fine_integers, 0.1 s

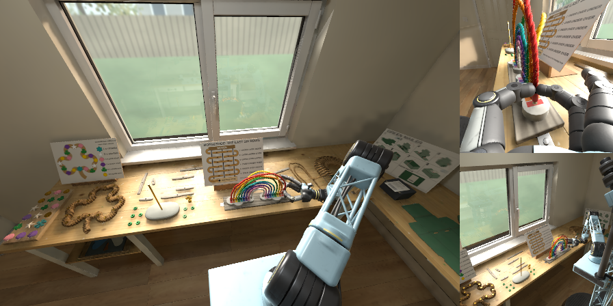R 554 -269 74, 39 92 -5, 92 -39 0, 0, tips 0 -14 159, 30 94 176, 0 9 161, -30 95 177. Base. Camera 23 187 905, 75 -14 -65, -19 -98 0
55416,-26857,7377,-15372,-10247,-14658,6,0,-1422,15914,3034,9432,17620,0,914,16107,-3034,9467,17672,0,0,0

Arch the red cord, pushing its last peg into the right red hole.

55519,-26891,6643,-15550,-10312,-14503,0,0,-322,15214,3034,10132,17320,0,-886,15007,-3034,10067,17372,-5,0,0
